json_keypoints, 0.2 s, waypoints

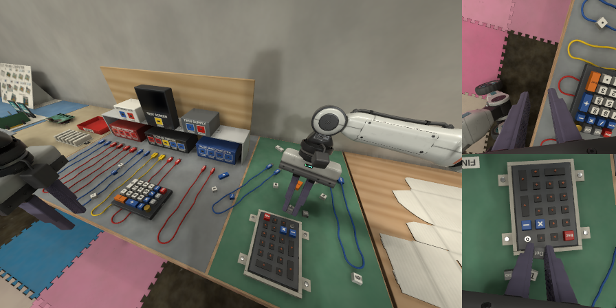R 374 -219 71, -22 18 -96, 65 76 0, 17. L 398 336 126, 0 0 -100, 100 -9 0, 29. Base. Head -8 39. Camera 155 -12 475, 77 -11 -63, -14 -99 0
{"right": {"points": [400.2, -241.0, 186.4, 362.0, -233.2, 71.4, 386.2, -204.9, 71.3]}, "left": {"points": [398.0, 336.3, 246.1, 422.5, 334.0, 126.1, 373.6, 338.2, 126.1]}, "base": [0.0, 0.0, 0.000], "head": [-0.145, 0.683]}

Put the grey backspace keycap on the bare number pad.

{"right": {"points": [389.1, -221.2, 176.3, 354.5, -212.0, 61.3, 364.5, -194.7, 61.4]}, "left": {"points": [397.9, 336.2, 246.1, 422.3, 333.8, 126.1, 373.4, 338.0, 126.1]}, "base": [-0.1, 0.0, 0.000]}
